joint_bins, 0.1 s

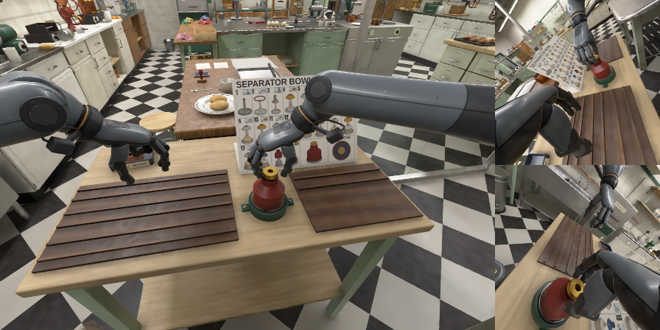R joints 95 62 -82 102 127 -54 -38, 548 -32 133, 0 0 -100, 1 100 0, 44, tips 17 16 123, 26 77 125, 6 77 124, -15 77 121. L joints 65 109 -54 131 115 -49 -7, 490 251 171, 1 -1 -100, -70 71 -2, 58, tips 17 -9 124, 27 -84 125, 6 -84 125, -13 -40 66. Torso joints 579. Base. Head 3 40. Camera 135 4 494, 77 5 -64, 6 -100 0

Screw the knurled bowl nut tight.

123 112 138 105 134 96 90 117 128 128 128 128 128 128 128 128 128 128 128 128 128 128 128 128 128 128 128 155 128 128 128 128 128 128 128 128 128 128 128 128 128 128 128 128 128 128
